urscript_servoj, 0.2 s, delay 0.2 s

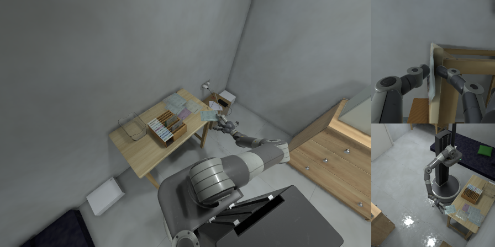R joints 97 104 35 71 43 68 -2, 509 -456 1, 99 10 -3, -3 -1 -100, 10, tips 0 -18 175, 30 124 157, 0 15 178, -30 124 157. Torso joints 774. Base. Head -28 55. Camera 4 122 933, 51 -27 -82, -47 -88 0
servoj([1.6877, 1.8169, 0.6149, 1.2317, 0.7563, 1.1890, -0.0326])
rq_move(238)
set_thumb([0.000, -0.018, 0.175])
set_index([0.030, 0.124, 0.157])
set_middle([0.000, 0.015, 0.178])
set_ring([-0.030, 0.124, 0.157])
set_torso([0.774])
set_base([0.000, 0.000, 0.0000])
set_head([-0.4876, 0.9586])

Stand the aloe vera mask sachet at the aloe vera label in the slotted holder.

rq_move(255)
set_thumb([0.000, -0.012, 0.175])
set_middle([0.000, 0.009, 0.178])
set_ring([-0.030, 0.125, 0.157])
set_base([0.000, 0.000, -0.0002])
set_head([-0.4864, 0.9598])
